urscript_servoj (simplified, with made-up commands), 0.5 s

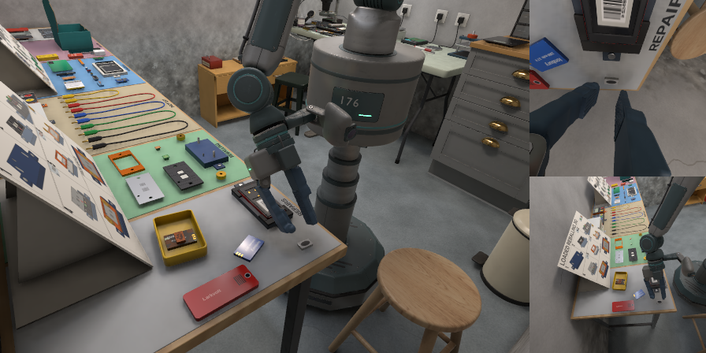R joints 18 61 90 67 43 -116, 675 -45 852, 31 56 -77, -69 69 22, 30. Torso joints 266. Base. Camera 1139 -5 1249, -80 -21 -56, -29 96 5
servoj([0.3135, 1.0694, 1.5622, 1.1774, 0.7487, -2.0267])
rq_move(169)
set_torso([0.266])
set_base([0.000, 0.000, 0.0000])

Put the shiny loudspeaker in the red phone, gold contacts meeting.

servoj([0.3101, 1.0828, 1.5574, 1.1781, 0.7581, -2.0632])
set_base([0.000, 0.000, 0.0001])
